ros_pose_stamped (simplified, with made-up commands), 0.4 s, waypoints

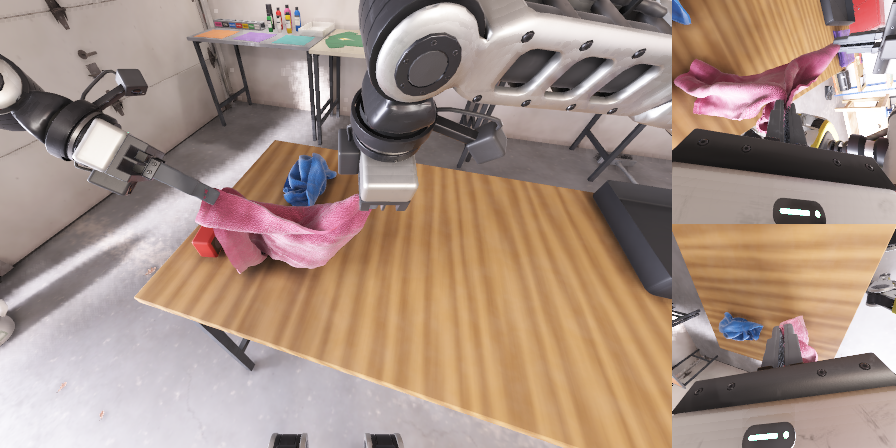R 374 -47 288, 34 0 -94, -94 0 -34, 4. L 381 177 287, 0 -77 -64, -71 -45 54, 4. Base. Head 0 48. Camera 119 0 518, 67 0 -74, 0 -100 0
right_pose: {position: {x: 0.3744, y: -0.0467, z: 0.2882}, orientation: {x: -0.696, y: 0.697, z: -0.122, w: 0.122}}
right_gripper: {position: 0.0039}
left_pose: {position: {x: 0.3805, y: 0.1768, z: 0.2874}, orientation: {x: 0.836, y: -0.348, z: 0.161, w: 0.393}}
left_gripper: {position: 0.0036}
base: {forward: 0.0000, left: 0.0000, turn_left: 0.000}
head: {pan: 0.001, tilt: 0.839}

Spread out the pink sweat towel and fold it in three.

right_pose: {position: {x: 0.3772, y: -0.0476, z: 0.2981}, orientation: {x: -0.692, y: 0.699, z: -0.128, w: 0.127}}
right_gripper: {position: 0.0009}
left_pose: {position: {x: 0.3825, y: 0.1710, z: 0.2882}, orientation: {x: 0.827, y: -0.359, z: 0.172, w: 0.397}}
left_gripper: {position: 0.0012}
